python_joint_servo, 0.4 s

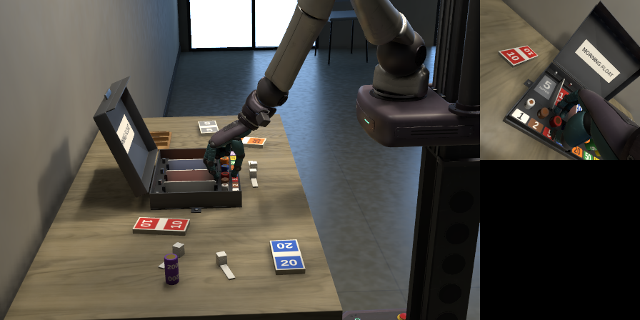R joints -41 50 -37 124 -26 -27 53, 499 56 53, 3 -1 -100, 100 -2 3, 28, tips 15 25 124, 24 68 126, 6 67 125, -10 40 59, -22 39 54. Torso joints 758. Base. Camera 529 1523 671, -4 -93 -37, -100 5 -1
arm.servo_j([-0.722, 0.866, -0.651, 2.158, -0.455, -0.463, 0.921])
arm.gripper.move(0.028)
arm.move_thumb(0.015, 0.025, 0.124)
arm.move_index(0.024, 0.068, 0.126)
arm.move_middle(0.006, 0.067, 0.125)
arm.move_ring(-0.010, 0.040, 0.059)
arm.move_little(-0.022, 0.039, 0.054)
torso.move(0.758)
base.move(0.000, 0.000, 0.000)

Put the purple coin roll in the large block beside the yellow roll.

arm.servo_j([-0.740, 0.762, -0.647, 2.159, -0.495, -0.364, 0.927])
arm.gripper.move(0.039)
arm.move_thumb(0.015, 0.020, 0.125)
arm.move_index(0.024, 0.074, 0.126)
arm.move_middle(0.006, 0.075, 0.125)
arm.move_ring(-0.010, 0.040, 0.064)
arm.move_little(-0.021, 0.039, 0.058)
